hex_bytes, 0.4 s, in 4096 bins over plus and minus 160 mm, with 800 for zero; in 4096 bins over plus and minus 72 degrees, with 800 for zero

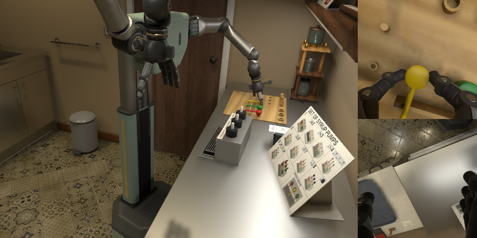R -56 305 827, 0 100 0, 58 0 82, 126, tips 0 -75 145, 23 74 147, 0 74 147, -23 74 147. L 563 720 1747, 33 94 -3, -7 0 -100, 30, tips 0 25 145, 23 -101 131, 0 -23 147, -23 -103 129. Base. Camera 1626, 2 44 90, 100 -3 0

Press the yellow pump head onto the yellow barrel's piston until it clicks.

8008008008008008000008008008008008008008008008008008008007F77FA801800800800E6F8007017A080089287180095A75C80086B857800800800
